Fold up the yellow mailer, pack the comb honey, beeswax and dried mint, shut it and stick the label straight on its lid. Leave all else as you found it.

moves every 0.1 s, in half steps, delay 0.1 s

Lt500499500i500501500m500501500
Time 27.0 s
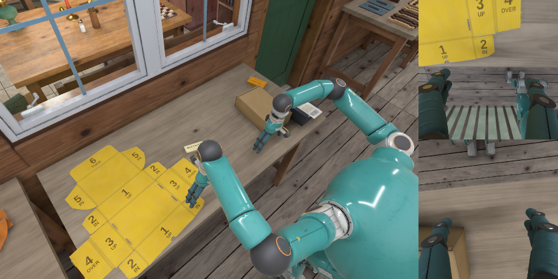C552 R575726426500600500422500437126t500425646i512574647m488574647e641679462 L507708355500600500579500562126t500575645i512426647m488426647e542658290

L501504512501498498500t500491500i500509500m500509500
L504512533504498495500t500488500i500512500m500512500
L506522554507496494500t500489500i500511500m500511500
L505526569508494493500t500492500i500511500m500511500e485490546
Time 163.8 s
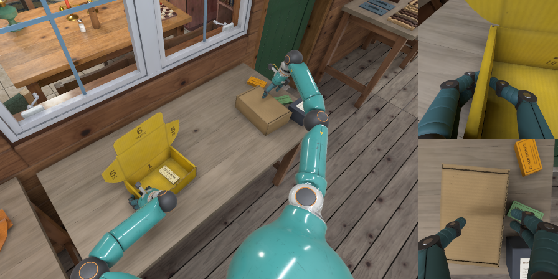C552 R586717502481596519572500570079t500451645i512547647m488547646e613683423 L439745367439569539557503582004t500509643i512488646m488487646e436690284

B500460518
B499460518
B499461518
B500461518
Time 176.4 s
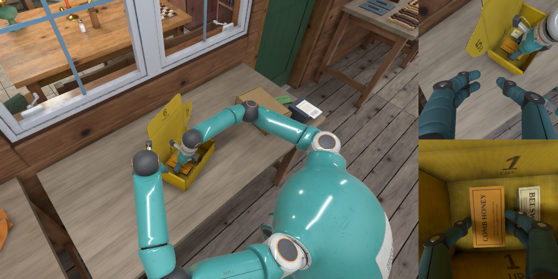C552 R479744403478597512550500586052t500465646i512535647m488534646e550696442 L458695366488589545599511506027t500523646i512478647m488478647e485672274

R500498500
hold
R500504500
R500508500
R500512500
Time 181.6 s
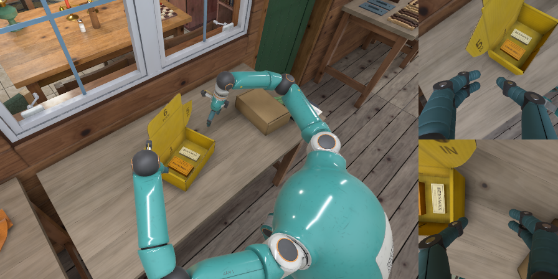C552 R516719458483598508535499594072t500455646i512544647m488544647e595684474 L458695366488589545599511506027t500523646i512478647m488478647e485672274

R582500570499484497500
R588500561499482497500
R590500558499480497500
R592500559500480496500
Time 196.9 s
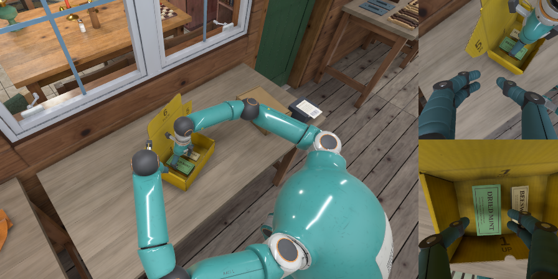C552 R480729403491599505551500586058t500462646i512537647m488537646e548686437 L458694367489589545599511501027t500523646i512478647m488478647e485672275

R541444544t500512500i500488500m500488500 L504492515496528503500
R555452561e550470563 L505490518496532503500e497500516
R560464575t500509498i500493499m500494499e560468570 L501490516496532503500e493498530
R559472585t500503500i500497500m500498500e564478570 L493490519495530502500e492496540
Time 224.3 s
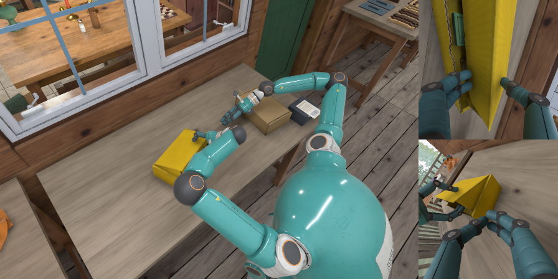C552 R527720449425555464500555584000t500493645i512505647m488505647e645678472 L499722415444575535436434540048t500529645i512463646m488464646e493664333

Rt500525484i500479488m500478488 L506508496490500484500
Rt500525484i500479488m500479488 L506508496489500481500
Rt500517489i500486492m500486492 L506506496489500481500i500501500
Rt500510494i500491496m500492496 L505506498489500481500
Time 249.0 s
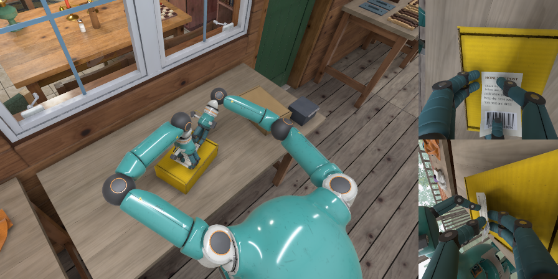C552 R492722415456561434534579551006t500486645i512509646m488508645e584703424 L487726397507600496417508555028t500523645i512477647m488477647e441674337

Ri500512500m500512501 L500504500t500501501
Ri500509500m500509501
R499500502t500499501i500506501m500502501
Rm500498501 Lt500502501
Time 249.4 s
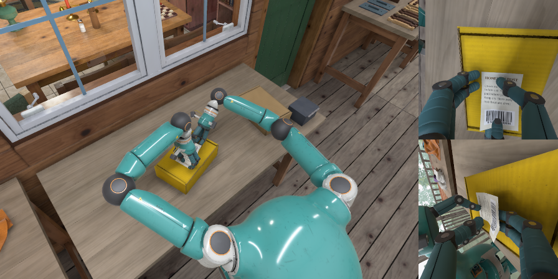C552 R492722415456561434534579551021t500483645i512521646m488520646e584703424 L487726397507600496417508555028t500523645i512477647m488477647e441674337

Ri500501500m500496500 L500502500
R501500503i500499500
R501500503i500496500 Lt500503500
R504500506i500495500m500498500
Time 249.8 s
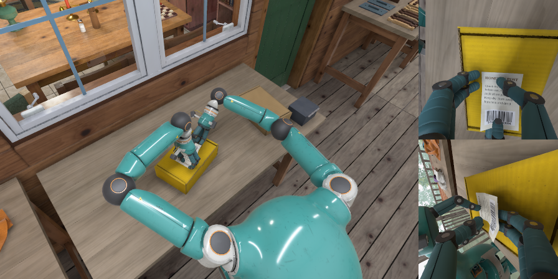C552 R492722415456561434534579551020t500482646i512521647m488517647e584703424 L487726397507600496417508555028t500523646i512477647m488477647e442674337

R509500513
R514500522503500499500
R518498528506500496500m500499499
R519498531510500493500 Lt500501501
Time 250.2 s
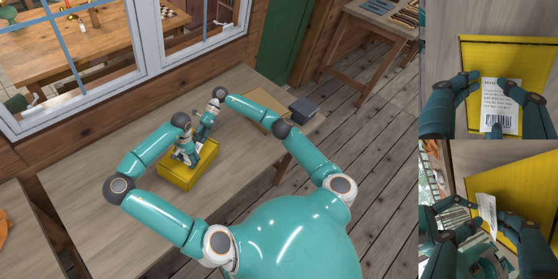C552 R495722420457563436535578553017t500482646i512517647m488516647e585702425 L487726397507600496417508555030t500525645i512477647m488477647e442674337

R520498529513500491500
R517500526519500489500 Lt500500501
R514504522523500484500 L501504498
R510506516523500484500m500501499
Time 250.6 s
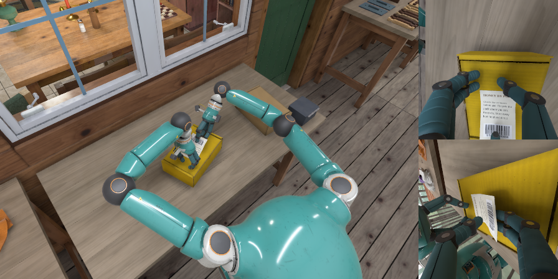C552 R499723425463574444541567562017t500482646i512517646m488515647e585697425 L487726397507600496417508555029t500523646i512477647m488477647e442674337

R507504512519500487500 L498502499t500501500
R505502509513500491500m500501500
L498504499
hold
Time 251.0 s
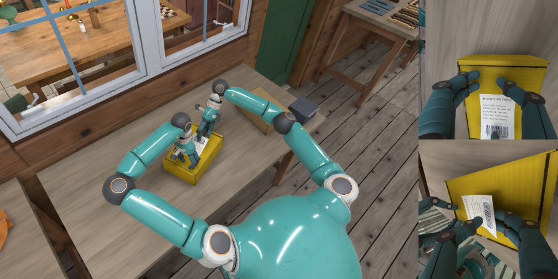C552 R500724427468582452546557568018t500482646i512517646m488516646e584694424 L487727396507600496417508555028t500523645i512477647m488477647e441674337

L500502500
Lt500502501
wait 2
R500508500
R500514500 Lt500502501
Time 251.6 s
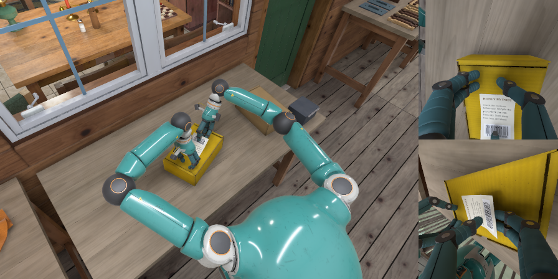C552 R500724427468582452545557568018t500482646i512517646m488516646e584694424 L487727396507600496417508555028t500523645i512477647m488477647e441674337

R500516500
R500514500 Lt500503501
R500514500500500500500
Ri500503502m500502501
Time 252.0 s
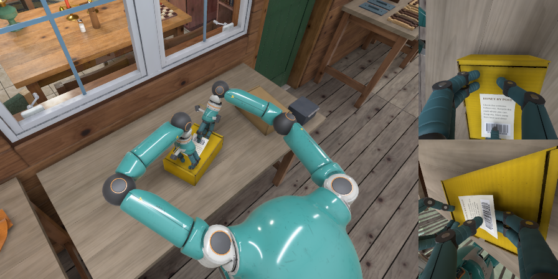C552 R500726427468582453545557568014t500482646i512513645m488514645e585695425 L487726396507600496417508555029t500524646i512477647m488477647e441674337

Ri500505502
Ri500506503m500504502 Lt500502500
R497510496i500507503m500505503
R497512496i500508503m500506503 L499508502
Ri500509503 L499510502
Ri500509503m500507502 L500510500
Ri500510503 L500510500t500503501
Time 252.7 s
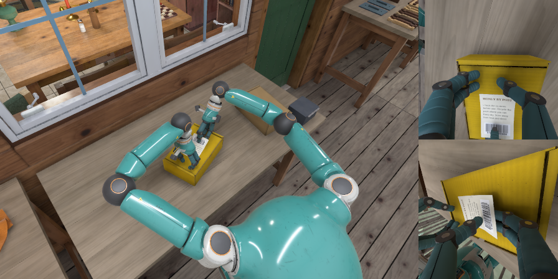C552 R500726427468582453545557568015t500482646i512513646m488514646e585695425 L487727396507600496417508555029t500523645i512477647m488477647e441674337

Rm500508502
Ri500511503
R498516499i500511503m500508502
Ri500512504m500508503 Lt500503502
R499502502500500500500m500509503
R499504502498498499500i500513504 L500512500
R502508505498496499500 L500514500
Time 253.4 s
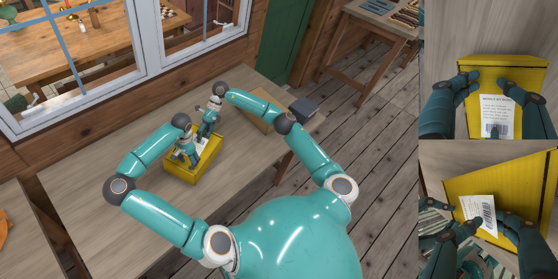C552 R500725427467582453545557569018t500482646i512517647m488517647e585695425 L487727396506600496417507555028t500523645i512477647m488477647e441674337

R507506510499496497500i500510502
R509502518499496497500 Lt500504502
R514500526
R518502533i500508501m500504500
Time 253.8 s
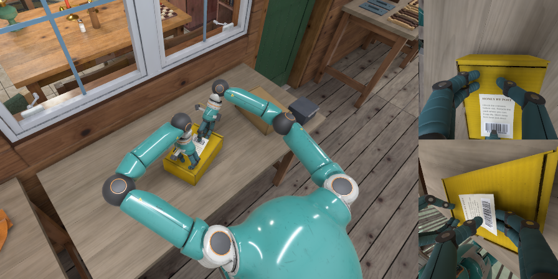C552 R501725429470582451543557570020t500482646i512519648m488520648e584694424 L487727396506600497417507555028t500523645i512477647m488477647e441674337

R520504534m500502500 L500512500t500505502
R518504533i500505501m500501500
R516504527i500504501m500499500
R510504520i500503501m500498500
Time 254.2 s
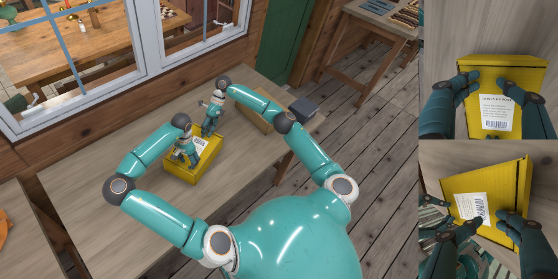C552 R505725435469582451543558570022t500482646i512521647m488521648e584693424 L487727396506600496417507555028t500523645i512477647m488477647e441674337

R506504511i500502501m500497499 Lt500506502
Rm500496499
Ri500502500
Ri500501500
Ri500501500
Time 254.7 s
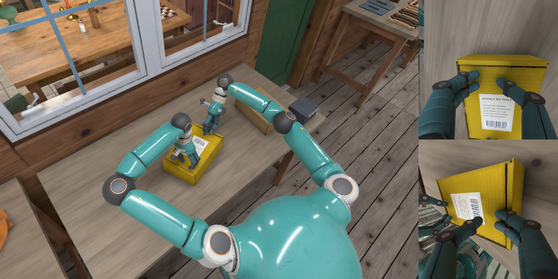C552 R506725437470582451543557570019t500482646i512519647m488517647e584693424 L487727396506600496417507555028t500523645i512477647m488477647e441674337

R499506502i500500501 Lt500507502
R499512502i500500501
R499514502i500500501
R498512499i500502501
R498512499i500503501
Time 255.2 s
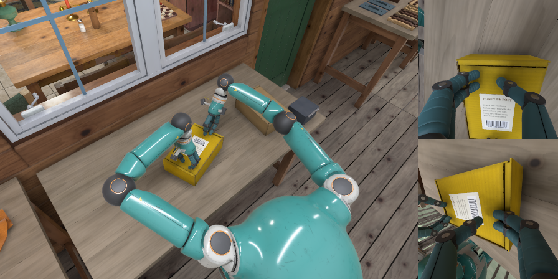C552 R506726437469582452543557570016t500482646i512515646m488515646e584693424 L487727396506600496417507555029t500523645i512477647m488477647e441674337

Ri500504501
Rm500503501
Ri500505501
L499502502500500500500
R498512499i500506502m500504501 L501500503498498499500t500507503
R498512499i500507502m500505501 L506500505497496496500t500506502
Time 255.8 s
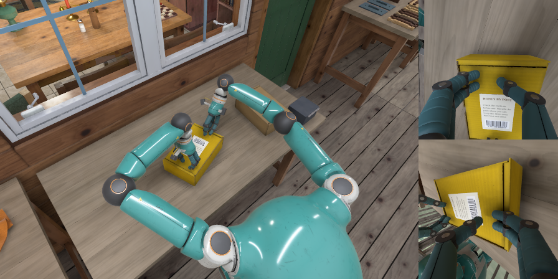C552 R506726437470582452543557570015t500482646i512514646m488514646e584693424 L487726396506600497417507555031t500526646i512477647m488477647e442674337

L513496515t500504501
R498514499m500506501 L519492525498496499500t500502500
Ri500508503 L523494535t500497499
Rm500507502 L525500541t500495498
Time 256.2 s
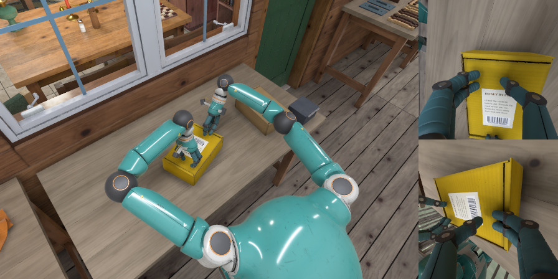C552 R506726437469582452543557570015t500482646i512514646m488514646e585693424 L490725400507600495415509552035t500530647i512477647m488477647e444674343

Ri500509503 L521504534t500495498
L517504526
Ri500510503m500508503 L508502515
Lt500499500
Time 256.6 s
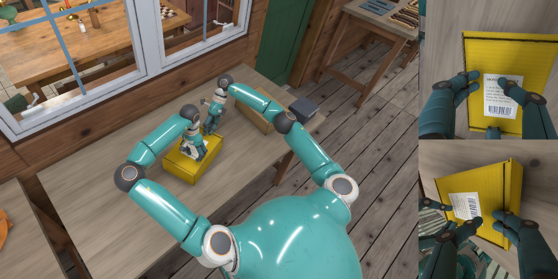C552 R506726437469582452543557570016t500482646i512515646m488515646e585693424 L494725406507600495415509552030t500525645i512477647m488477647e448674349

Ri500510503
R498514499i500510503m500509502
Ri500511503
hold
R500514500
L498502504
hold
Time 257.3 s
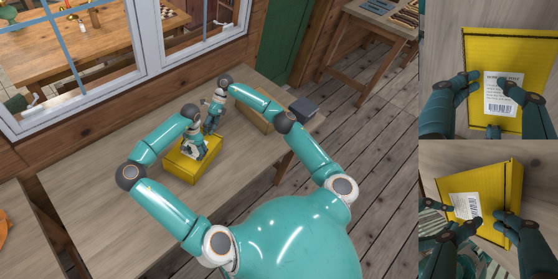C552 R506725437469582452543557570017t500482646i512516646m488516647e585693424 L494725406507600495415509552029t500524645i512477647m488477647e448674348

Ri500511503m500509502
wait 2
R500514500 L499502502
L499504502
Ri500511502 L499508502
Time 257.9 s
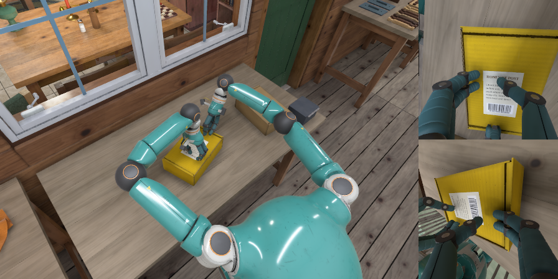C552 R506725437469582452543557570018t500482646i512516647m488517647e584693424 L494726407507600495415509552029t500524645i512477647m488477647e448674349

Rm500508502 L500510500
L500508500
L500508500
hold
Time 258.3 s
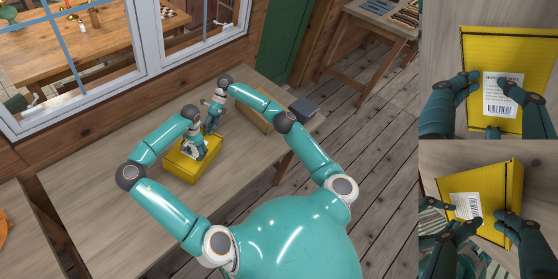C552 R506725437470582452543557570018t500482646i512517646m488517647e584693424 L494726407507600496415508552029t500524645i512477647m488477647e448674349

Rm500507502
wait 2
L502506505
L507504514
R501514503i500510503 L514502526t500500501
L522502539
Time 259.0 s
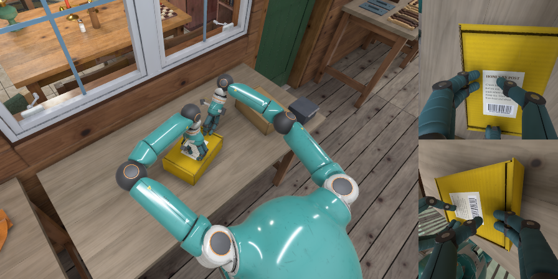C552 R506725437470582452543557570018t500482646i512517646m488517647e584693424 L495726408507600495415508552028t500523645i512477647m488477647e450675351

Rm500506502 L527504546
L528504549
L526504548
L525504549t500502501
